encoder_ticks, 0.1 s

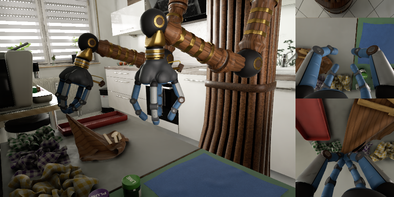R joints -14 21 13 89 -5 -83 -44, 807 -191 897, 42 0 -91, 65 70 29, 7, tips 0 -14 177, 7 -1 174, 0 13 175, -10 1 175. L joints -5 13 -8 103 2 -116 -32, 614 141 903, 0 0 -100, -70 71 0, 64, tips 0 42 179, 42 0 179, 0 -42 179, -42 0 179. Torso joints 493. Base. Camera 1007 630 1100, -58 -79 -22, -80 60 -5
1884,2283,2201,3057,1990,1099,1543,7,0,-14,177,7,-1,174,0,13,175,-10,1,175,1993,2199,1960,3225,2066,729,1682,64,0,42,179,42,0,179,0,-42,179,-42,0,179,493,0,0,2048

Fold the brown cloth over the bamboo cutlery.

1881,2269,2198,3089,1990,1111,1546,0,0,-6,173,-2,0,169,0,1,169,2,0,169,1993,2199,1960,3225,2065,730,1682,65,0,42,179,42,0,179,0,-42,179,-42,0,179,493,0,0,2048
